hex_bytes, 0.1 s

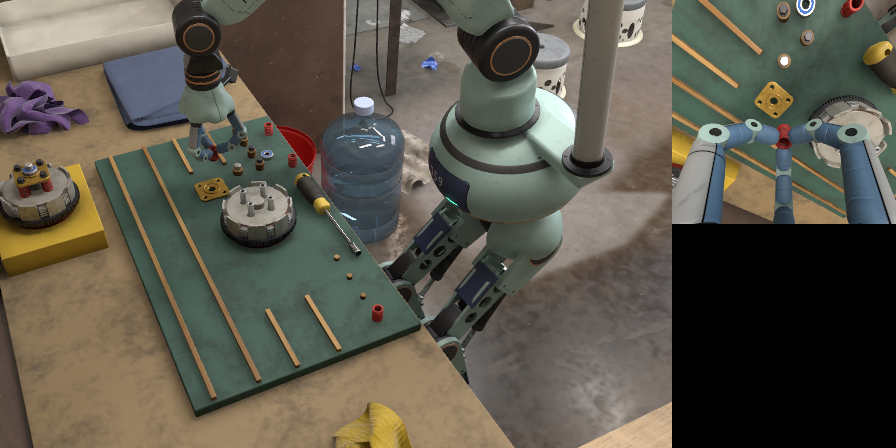R -224 820 1103, 0 100 0, 60 0 -80, 13, tips 0 -15 131, 12 7 131, -13 7 131. Base. Camera 940, 0 67 74, 100 0 0

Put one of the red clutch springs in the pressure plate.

7F39167EE8028097D7FFF800800800800800800800800800800800800
